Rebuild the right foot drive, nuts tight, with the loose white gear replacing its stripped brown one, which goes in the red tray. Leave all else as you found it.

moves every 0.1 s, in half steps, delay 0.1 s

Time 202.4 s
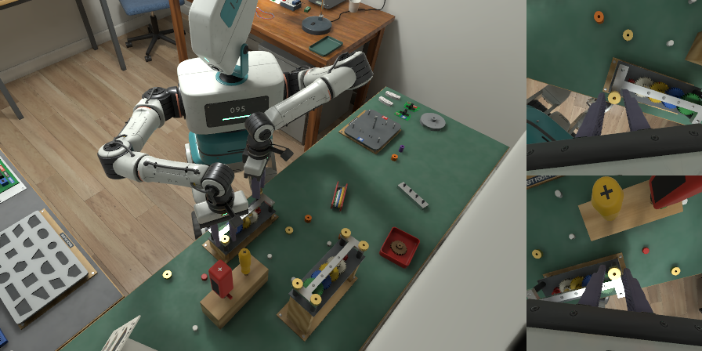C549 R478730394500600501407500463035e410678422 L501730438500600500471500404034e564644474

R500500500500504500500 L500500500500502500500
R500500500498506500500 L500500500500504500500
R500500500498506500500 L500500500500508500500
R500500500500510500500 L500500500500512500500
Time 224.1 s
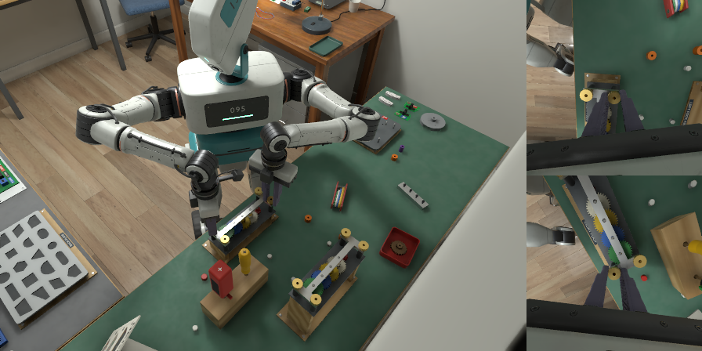C549 R468730403500600500511500401024e399657433 L511730429500600500581500441023e576680461

hold
hold
R500502500500496500512 L500502500502496500512
R500502500500494500500 L500502502502494500500
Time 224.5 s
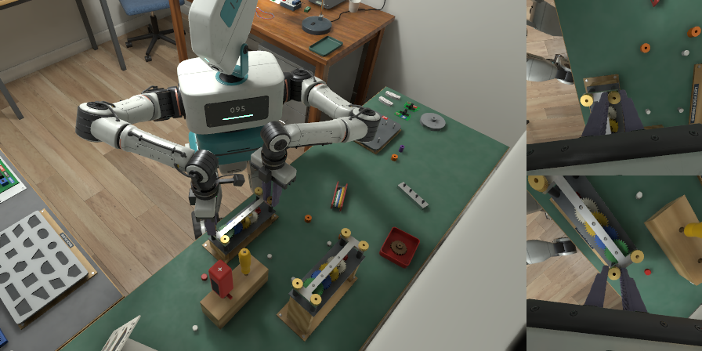C549 R468730403500600500500500400024e399656433 L511730429500600500574500433023e576681461

R498502500500492500500 L500502502500492500500
R500500500500488500500 L500502500500488500500
R502498500500472500500 L500500498500474500500
R502500498500452500500 L500498500500454500500e503474508
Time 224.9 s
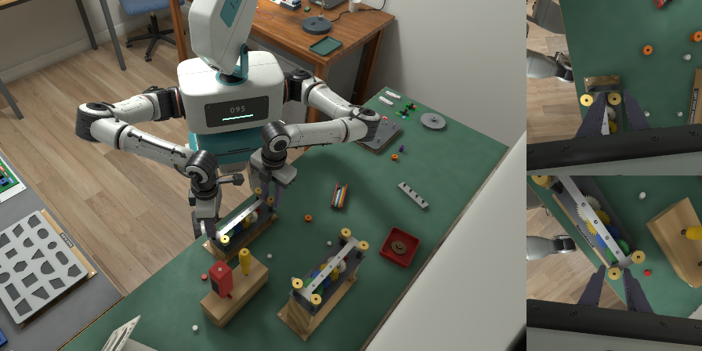C549 R468730403500600500506500400036e399656433 L511730429500600500578500437035e576681462

R500500498500422500500 L500498500500422500500e504460512
R498498500500396500500 L500498500500396500500
R500500500500384500500e495518493 L500500500500384500500
R500502500500380500500 L500500500500380500500
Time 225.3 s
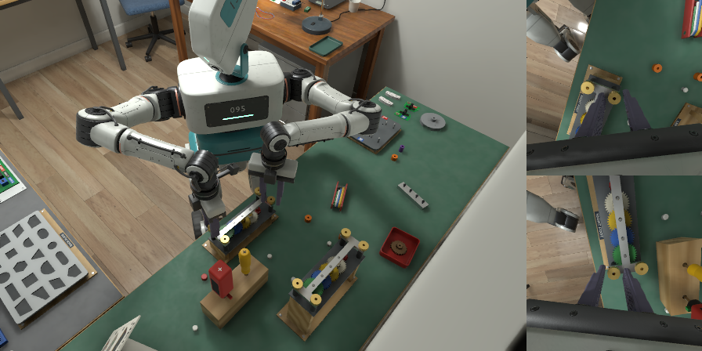C549 R468730403500600500557500418036e398660431 L511730429500600500599500487035e577675463

R500500502500380500500 L500500500500380500500e501478508
R500500500500380500500 L500500500500380502500
R500500500500380500500e499516494 L500500500500380502500
R500500500500380500500 L500500500500380500500
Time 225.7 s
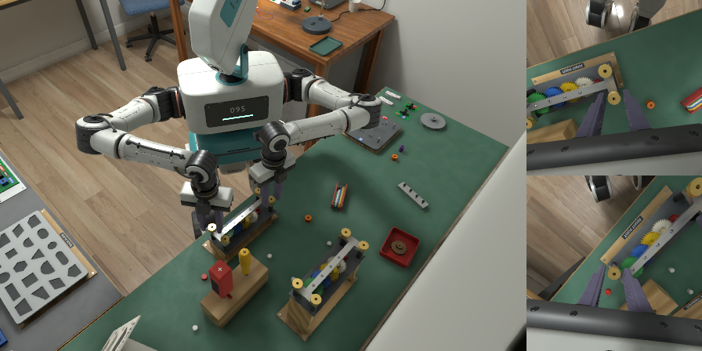C549 R468730403500600500600500494036e397664430 L511730429500600500572500569035e577671465

R500500500500382500500 L500500500500380500500e497474508
R500500500500382500500 L500500500500380500500
R500500500500380500500e499512496 L500500500500382502500
R500500500500380500500 L500500500500382502500
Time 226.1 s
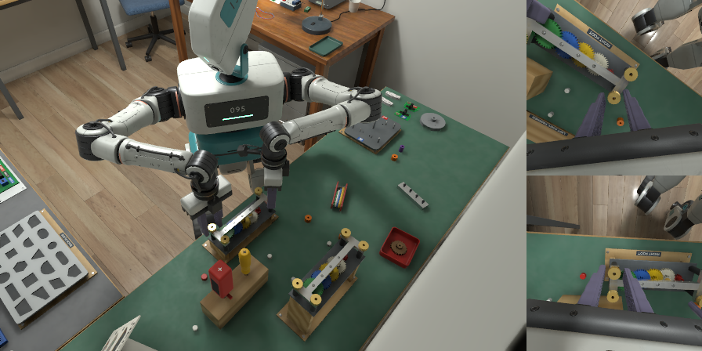C549 R468730403500600500567500574036e397668428 L511730429500600500490500600035e576666466

R500500498498380500500 L500498500500380500500
R500500500498380500500e497512496 L500500500500380500500
R500500500500380500500 L498500500500380500500
R500500500500380500500 L500500500500380500500
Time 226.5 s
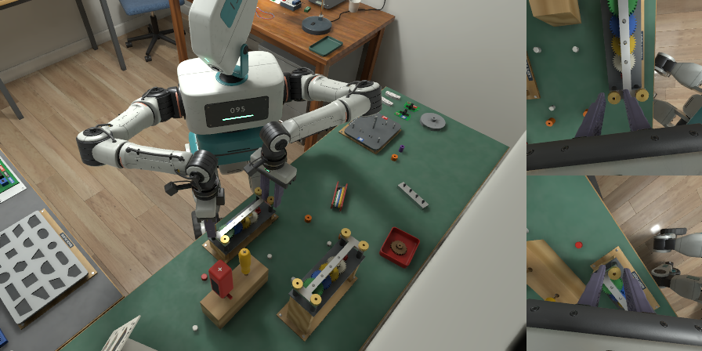C549 R468730403500600500484500599036e397671427 L511730429500600500416500555035e575661468

R500502500500380500500e501512496 L500500500500380500500
R500500500500382500500 L500500500500382500500
R500498500500382500500 L500500500500382500500
R500500500500380500500e502508498 L500500498500380500500
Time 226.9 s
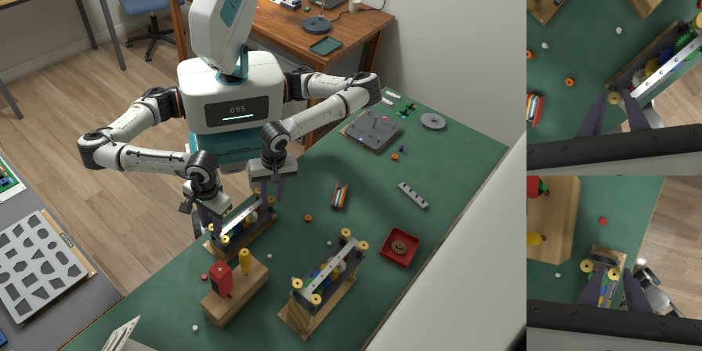C549 R468730403500600500413500549036e397674426 L511730429500600500405500469035e573656470

R500500500500380500500 L500498500500380500500
R500500500500380500500 L500498502500380500500
R500500500500380500500 L500500500500380500500e480460519
R500500500500388500500 L500500500500390500500
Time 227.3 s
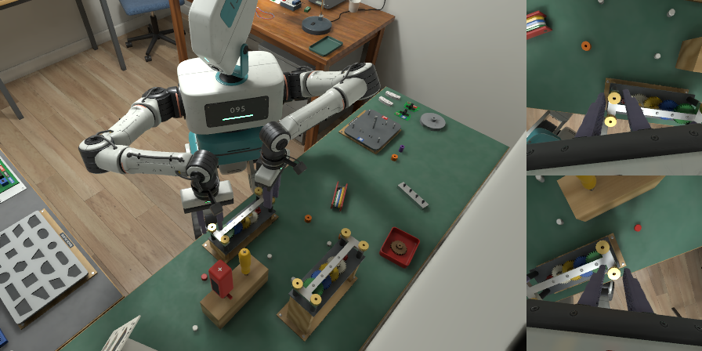C549 R468730403500600500407500463036e398677425 L511730429500600500465500406035e570650473

R500500500500430498500 L500500500500432500500e484474514
R500502500500476500500 L500500500500474500500
L500500500500496500500
R500500500500500500500
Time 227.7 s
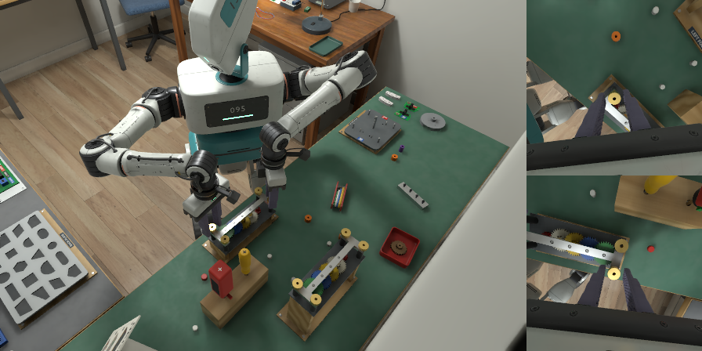C549 R468730403500600500439500420036e398679425 L511730429500600500518500402035e567644475

R500500500
hold
R500500500500500500465 L500500500500500500465
R500500500500502500500 L500500500500502500500
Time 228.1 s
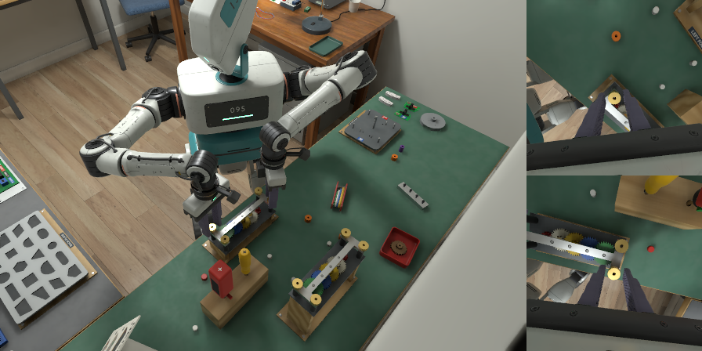C549 R468730403500600500439500420036e398679425 L511730429500600500518500402035e567644475

R500500500500506500500 L500500500500506500500
R500500500500508500500 L500500500500508500500
R500500500500510500500e498492502 L500500500500510500500
R500500500500526500500 L500500500500526500500
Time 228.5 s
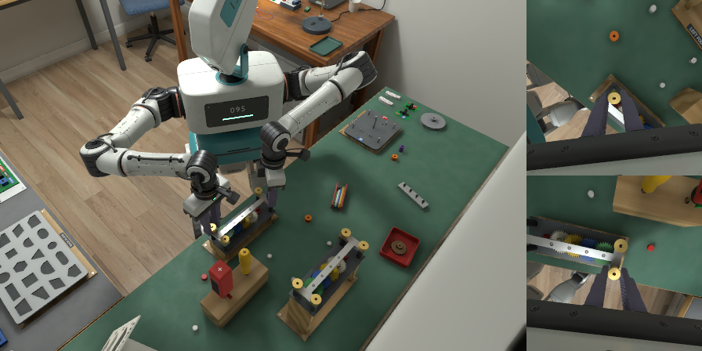C549 R468730403500600500436500423024e398679425 L511730429500600500514500401023e567645475

R500500500500548500500 L500500500500546500500
R500500500500578500500 L500500500500578500500
R500500500500604500500e497486504 L500500500500604500500
R500500500500616500500 L500500500500616500500
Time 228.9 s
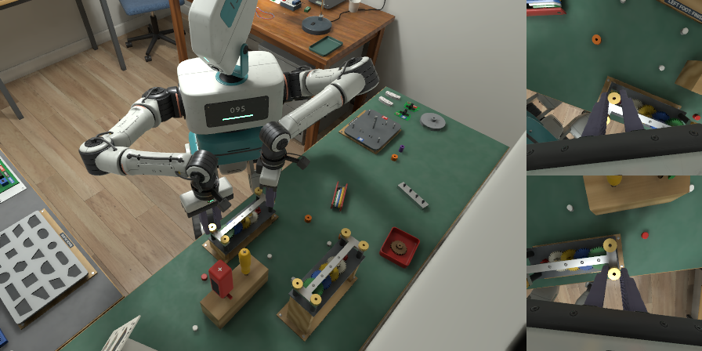C549 R468730403500600500409500459024e398678425 L511730429500600500469500405023e569648474

R500500500500620500500 L500500500500620500500
R500500500500620500500e501484504 L500500500500620500500
R500500500500620500500 L500500500500620500500
R500500500500620500500 L500500500500620500500e511524490
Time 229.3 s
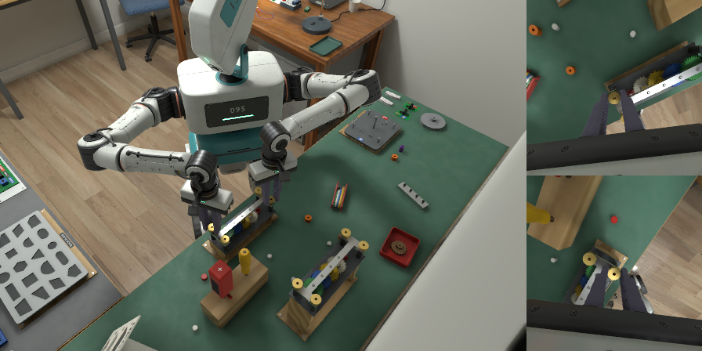C549 R468730403500600500411500545024e397675426 L511730429500600500406500465023e573655470

R500500500500620500500 L500500500500620500500
R500500500500620500500 L500500500500620500500
R500500500500620500500e503484504 L500500500500618500500
R500500500500620500500 L500500500500618500500
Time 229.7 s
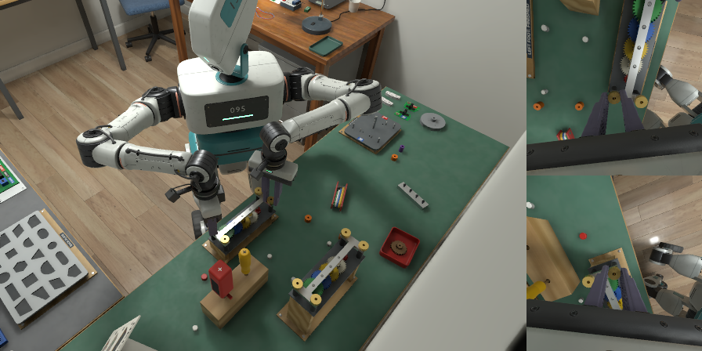C549 R468730403500600500480500598024e397672427 L511730429500600500414500551023e575661468

R500500500500620500500e503482506 L500500500500620500500
R500500500500620500500 L500500500500620500500e503520494
R500500500500620500500 L500500500500620500500
R500500500500618500500e503482506 L500500500498620500500
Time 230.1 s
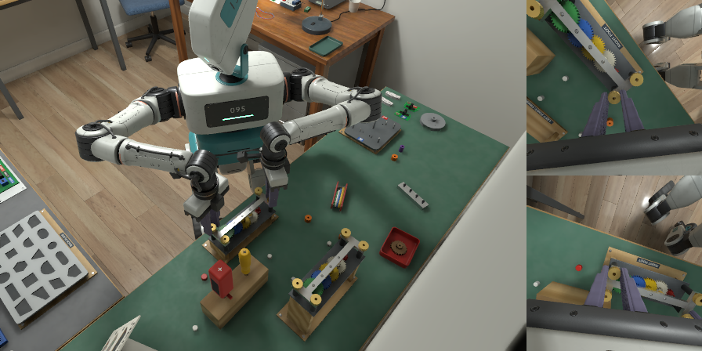C549 R468730403500600500564500577024e397668428 L511730429500600500486500599023e576666466

R500500500500620500500 L500500500498620500500
R500500498500620500500 L500500500500620500500
R500500498500620500500e503480508 L500500500500620500500e501516494
R500500498500620500500 L500500500500620500500
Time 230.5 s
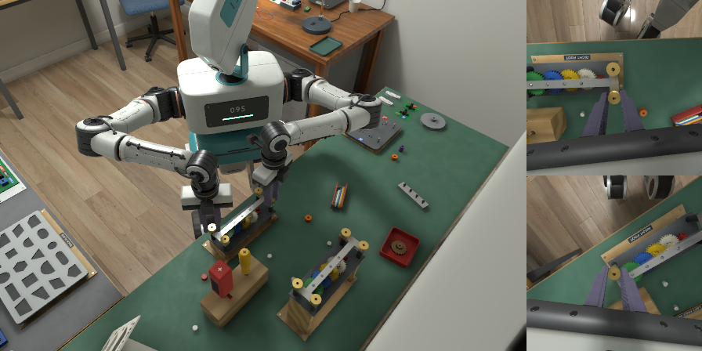C549 R468730403500600500600500498024e397665429 L511730429500600500569500573023e577671464

R500500498500620500500 L500500500500620500500
R500500498500620500500e503478510 L500500500500620500500
R500500498500620500500 L500500500500620500500
R500500498500620500500 L500500500500620500500
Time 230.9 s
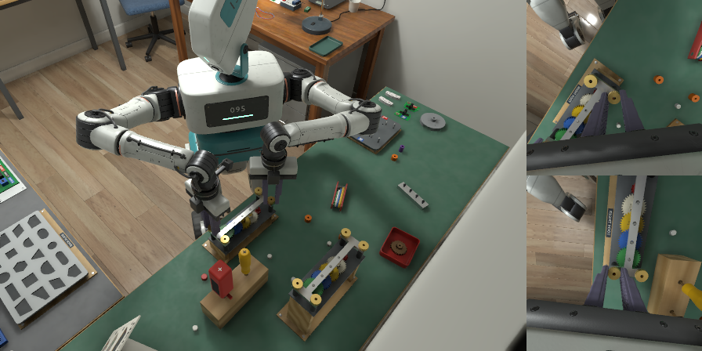C549 R468730403500600500561500421024e398661431 L511730429500600500600500491023e577675463

R500500500500612500500e506476511 L500500500500610500500e500510498
R500500500500570500500 L500500500500570500500
hold
R500500500500504500500 L500500500500504500500
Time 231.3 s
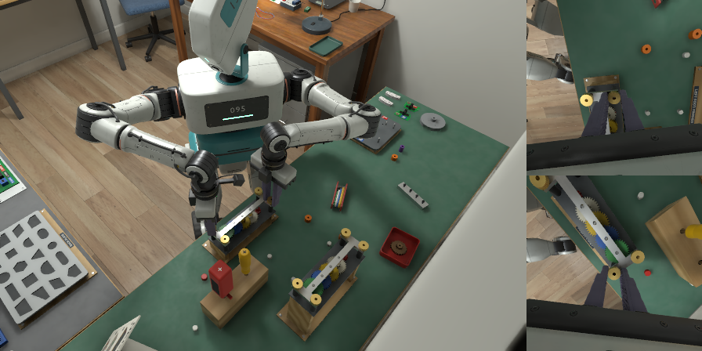C549 R468730403500600500501500400024e399656433 L511730429500600500574500433023e576678462

hold
hold
R500500500500496500511 L500500500500498500512
R500500500500494500500 L500500500500494500500
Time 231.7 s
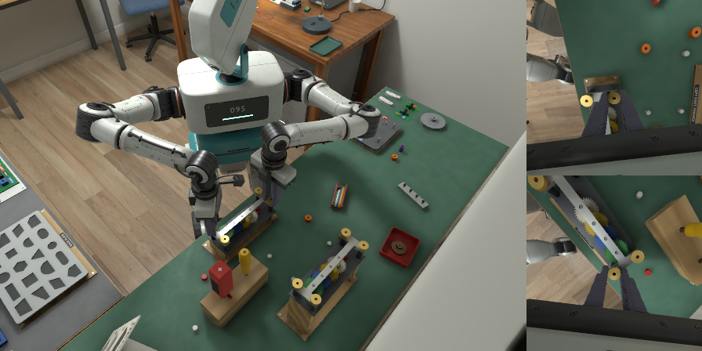C549 R468730403500600500501500400024e399656433 L511730429500600500574500433023e576678462

R500500500500494500500 L500500500500492500500
R500500500500490500500 L500500500500490500500
R500500500500474500500 L500500500500474500500
R498500500500452500500 L500500500500454500500
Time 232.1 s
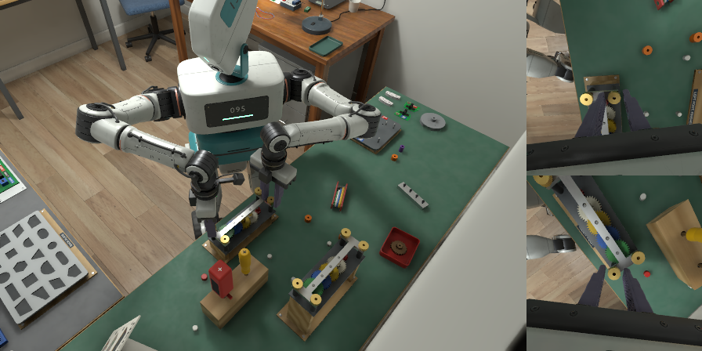C549 R468730403500600500508500400035e399657433 L511730429500600500579500439035e576678462

R498500500500422500500 L500500500500422500500
R500500500500396500500e497516492 L500500500500394500500
R500500500500384500500 L500500500500382500500
R500500498500380500500 L500500502500382500500e501478508
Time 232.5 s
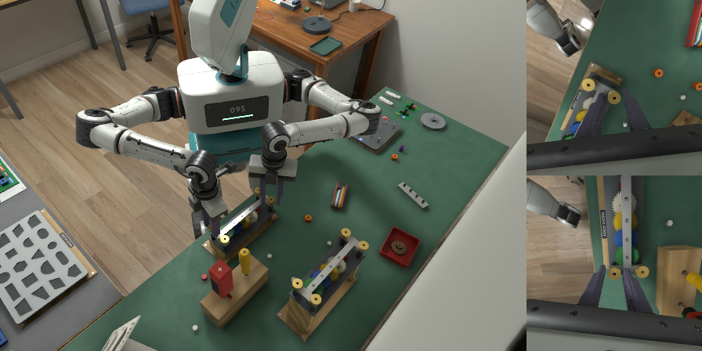C549 R468730403500600500566500425035e398660431 L511730429500600500600500499035e577676463

R500500500500380500500e499518492 L500500500500382500500
R500500500500380500500 L500500500500380500500
R500500500500380500500 L500500500500380502500
R500502500500380500500e499516494 L500500500500380502500
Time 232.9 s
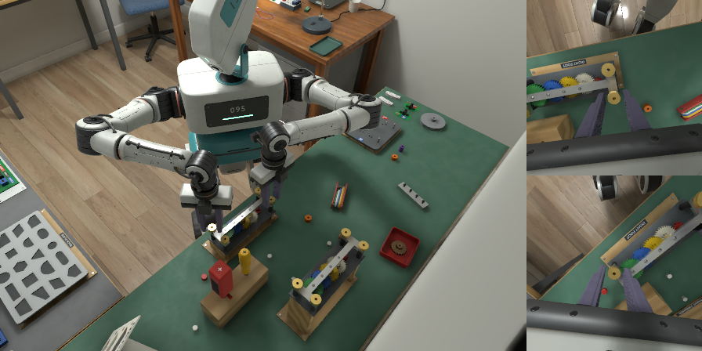C549 R468730403500600500600500505035e397664430 L511730429500600500564500577035e576671464

R500500500500380500500 L500500500500380500500
R500498500498380500500 L500500500500380500500e497474508
R500500500500382500500 L500500500500380500500
R500500500500382500500e499512496 L500500500500382500500
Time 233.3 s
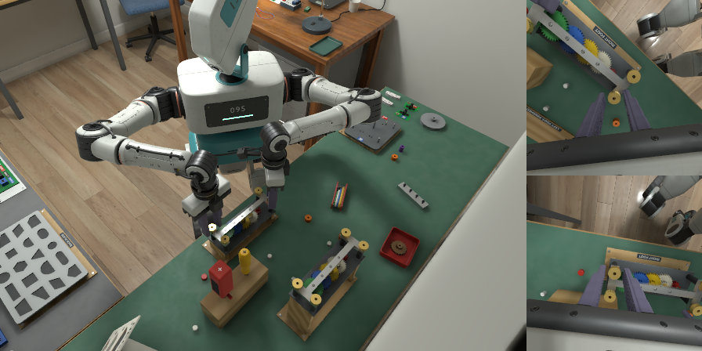C549 R468730403500600500558500581035e397668428 L511730429500600500479500598035e576667466

R500500500500380500500 L500500500500382500500
R500500500500380500500 L500498500500380502500
R500500500500380500500e501514496 L500500500500380502500e493472511
R500500500498380500500 L500500500500380500500
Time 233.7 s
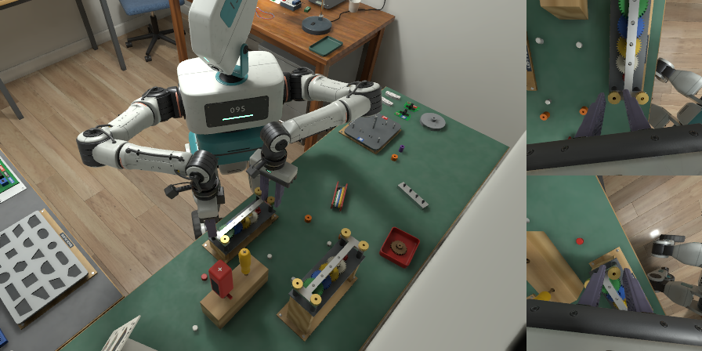C549 R468730403500600501473499596035e397672427 L511730429500600500411500545035e575662468

R500500500498380500500 L498498500500380500500
R500502500500380500500e501512496 L500500500500380500500
R500500500500380500500 L500502500500382500500
R500500500500380500500 L500500500500382500500
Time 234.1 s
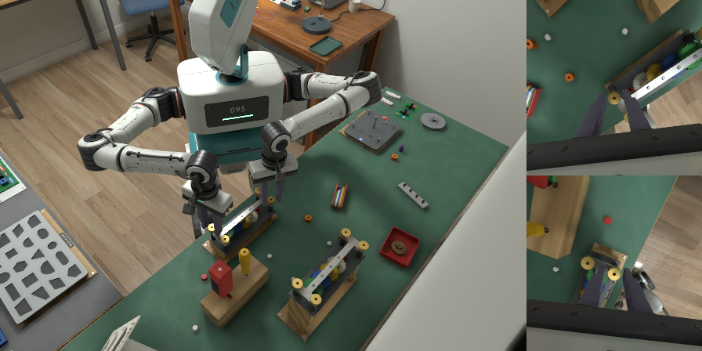C549 R468730403500600500408500539035e397675426 L511730429500600500409500458035e574656470

R500500500500382500500e502510498 L500498500500380500500e484466514
R502500500500390500500 L500498500500388500500
R500500500500430500500 L500500500500430500500
R500500500500474500500
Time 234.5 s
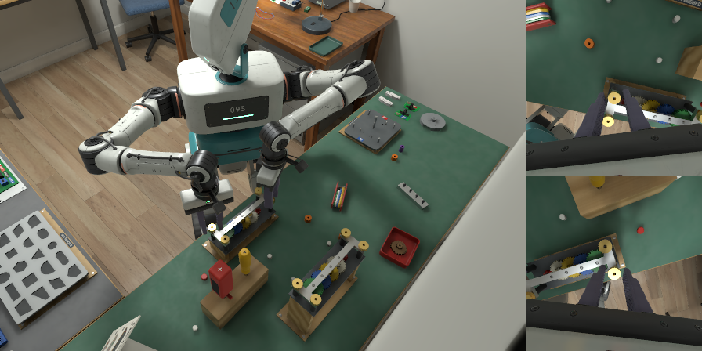C549 R468730403500600500409500459035e398677425 L511730429500600499469500405035e570649473

hold
R500500500 L500500500500500500500
hold
L500500500
R500500500500500500465 L500500500500500500465
R500500500500502500500 L500500500500502500500
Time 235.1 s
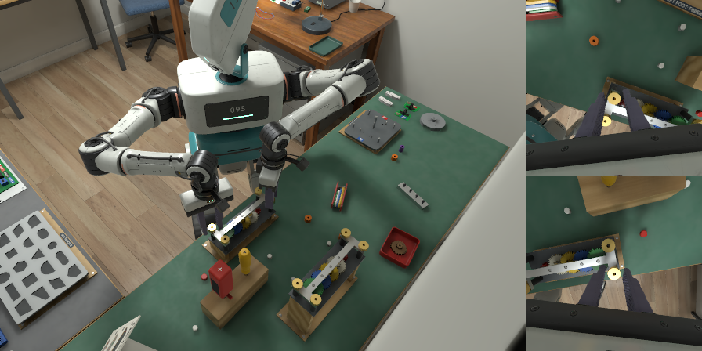C549 R468730403500600500411500455035e398678425 L511730429500600500474500404035e570649473

R500500500500506500500 L500500500500506500500
R500500500500508500500 L500500500500508500500
R500500500500510500500 L500500500500510500500
R500500500500526500500 L500500500500526500500
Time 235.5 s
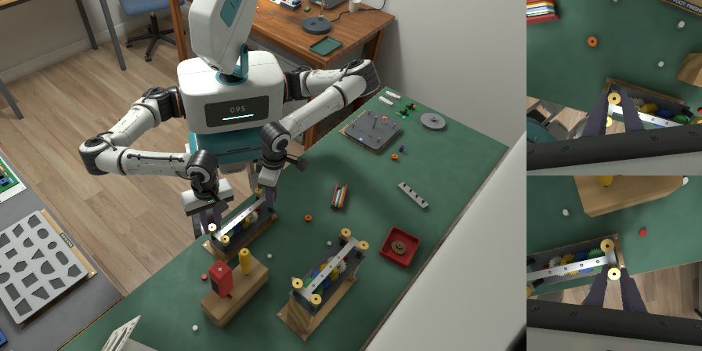C549 R468730403500600500409500458024e398678425 L511730429500600500469500405024e570649473

R500500500500546500500e500492502 L500500500500548500500
R500500500500578500500 L500500500500578500500
R500500500500606500500e499486504 L500500500500604500500
R500500500500618500500 L500500500500616500500
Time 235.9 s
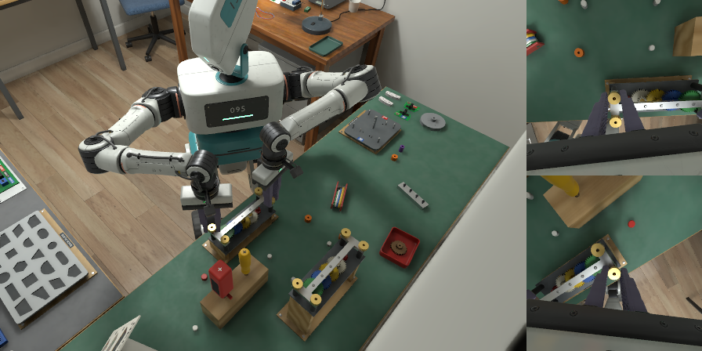C549 R468730403500600500400500503024e397677425 L511730429500600500431500428024e572652472

R500500500500618500500 L500500500500620500500e509524489
R500500500500618500500 L500500500500620500500
R500500500500620500500e499480506 L500500500500620500500
R500500500500620500500 L500500500500620500500
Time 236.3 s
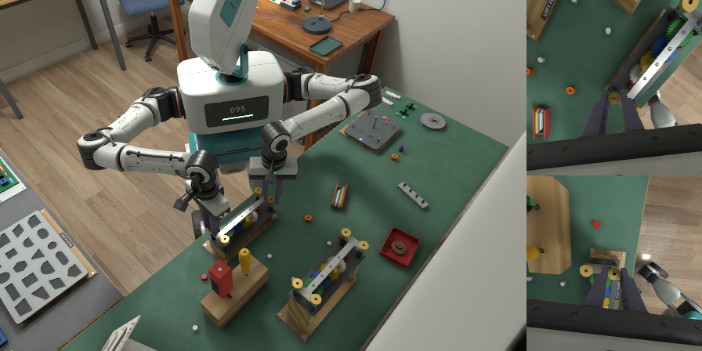C549 R468730403500600500439500579024e397674426 L511730429500600500400500509024e574658469

R500500500500620500500 L500500500500620500500
R500500500500620500500e501486504 L500500500500618500500
R500500500500620500500 L500500500500618500500
R500500500500620500500 L500500500498620500500
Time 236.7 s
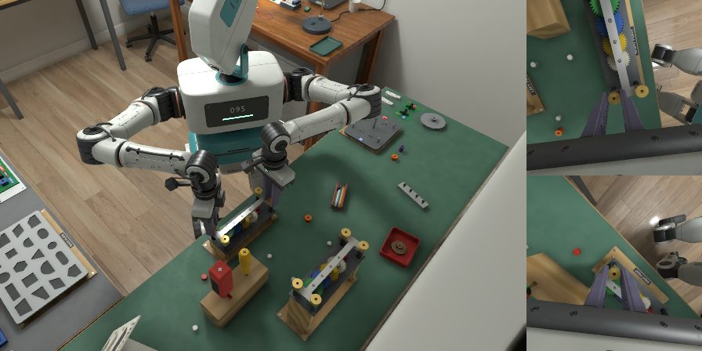C549 R468730403500600500524500597024e397670427 L511730429500600500444500583024e576664467

R500500500500620500500e501482506 L500500500498620500500e503516496
R500500500500620500500 L500500500500620500500
R500500500500620500500e503480508 L500500500500620500500
R500500498500620500500 L500500500498620500500
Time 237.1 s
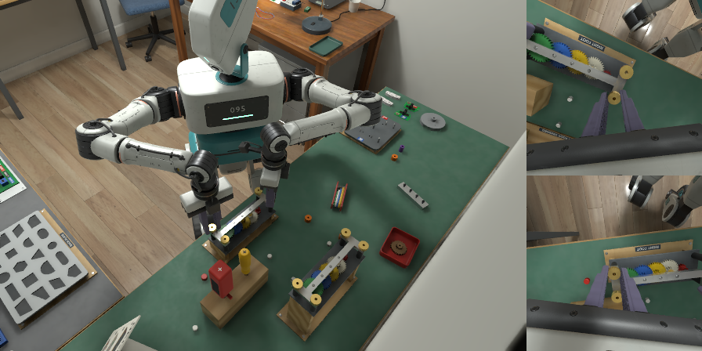C549 R468730403500600500591500542024e397667428 L511731429500600500531500595024e576669465

R500500498500620500500 L500500500498620500500
R500500498500620500500e503478508 L500500500498620500500
R500500498500620500500 L500500500500620500500
R500500498500620500500 L500500500500620500500e499512496
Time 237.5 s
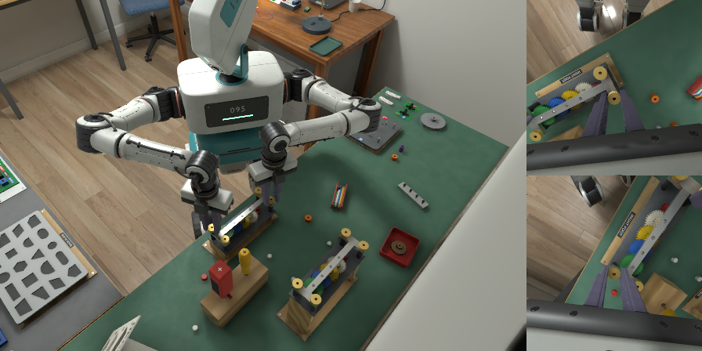C549 R468730403500600500589500455024e398663430 L511731429500600500594500535024e577674464

R500500498500620500500 L500500500500620500500
R500500498500620500500e508474511 L500500500500620500500
R500500500500610502500 L500500500498612500500
R500500500500570502500 L500500500498570500500
